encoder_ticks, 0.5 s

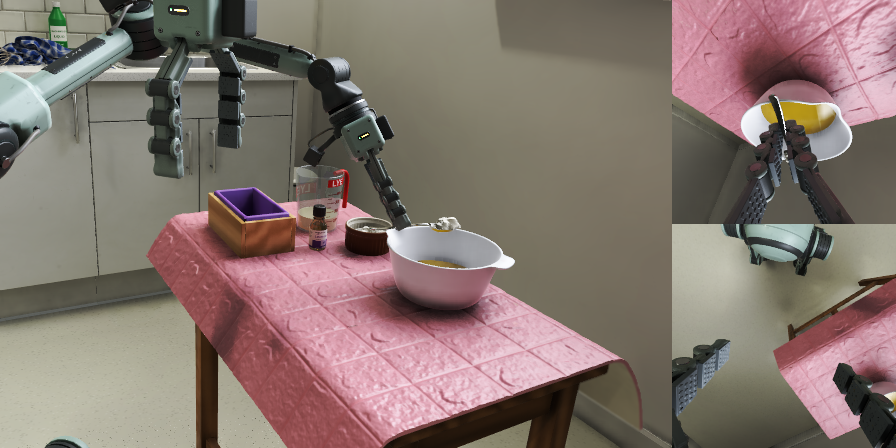R joints 134 4 -100 73 -47 98 -112, 474 86 288, 0 0 -100, 0 100 0, 116. L joints -20 115 14 92 114 -50 30, 616 479 127, 54 -9 -84, -29 92 -28, 6. Torso joints 234. Camera 736 -458 444, -21 92 -34, 97 25 7
3570,2094,915,2873,1517,3161,772,116,1826,3358,2209,3099,3346,1484,2387,6,234

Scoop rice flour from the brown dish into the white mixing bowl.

3570,2094,915,2873,1517,3162,771,116,1676,3536,2275,2962,3423,1337,2327,0,234
